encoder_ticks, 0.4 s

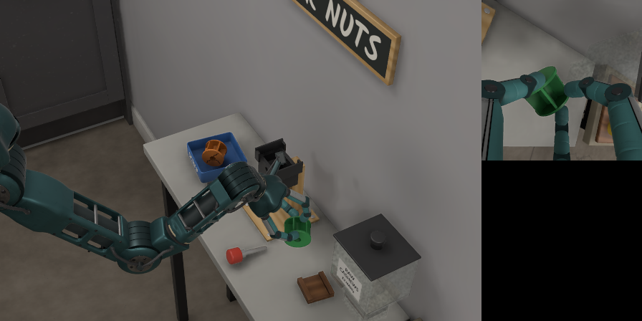R joints 28 37 97 33 -103 77, 618 -241 183, 54 -41 -74, -31 -91 27, 34, tips 0 -31 152, 11 6 146, -28 16 152. Torso joints 712. Base. Camera -126 -974 1343, 45 57 -69, 78 -62 0
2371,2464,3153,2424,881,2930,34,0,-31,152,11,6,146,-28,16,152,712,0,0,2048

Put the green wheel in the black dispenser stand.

2258,2513,3239,2284,843,3207,20,0,-18,148,11,7,145,-11,6,145,712,0,0,2048
